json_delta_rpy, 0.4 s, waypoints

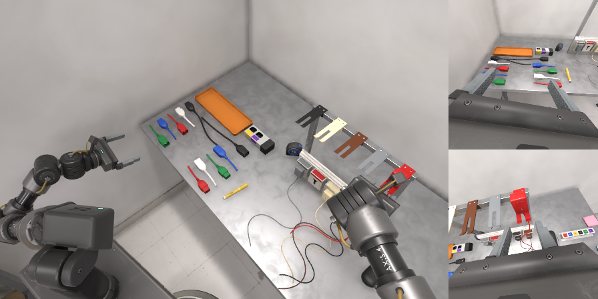R 656 -343 437, 75 -16 -64, -21 -98 0, 50. L 403 469 269, 91 -16 -38, -25 -95 -19, 110. Camera 128 -306 1191, 42 41 -81, 62 -78 -7

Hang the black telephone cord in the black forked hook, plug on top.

{"right": {"position": {"x": -28.3, "y": 32.8, "z": -76.9}, "rotation": {"roll": 0.0, "pitch": 0.4, "yaw": -0.1}}, "left": {"position": {"x": 0.1, "y": 0.4, "z": -0.3}}}
